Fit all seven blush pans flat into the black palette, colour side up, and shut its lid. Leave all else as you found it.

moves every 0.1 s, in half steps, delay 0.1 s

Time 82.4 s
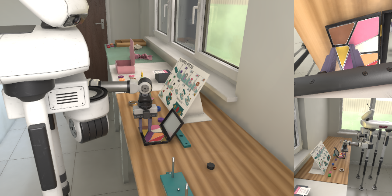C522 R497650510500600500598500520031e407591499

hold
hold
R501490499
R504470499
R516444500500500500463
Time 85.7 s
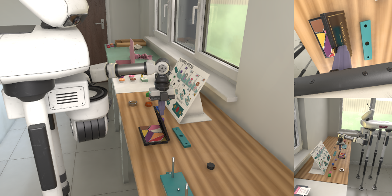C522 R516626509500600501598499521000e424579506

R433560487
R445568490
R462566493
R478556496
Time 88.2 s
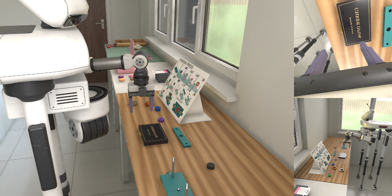C522 R492616497501600501598499521080e403570493

hold
hold
R500500500
hold
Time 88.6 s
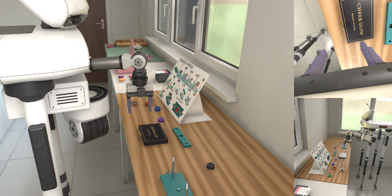C522 R491616495500600500598500521080e402569492

hold
hold
hold
hold
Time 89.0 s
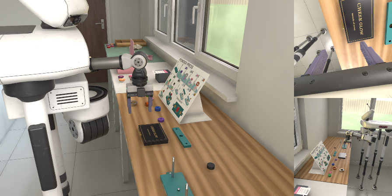C522 R491616495500600500598500521080e402569492

hold
hold
hold
hold
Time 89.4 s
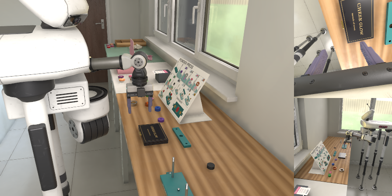C522 R491616495500600500598500521080e402569492

done
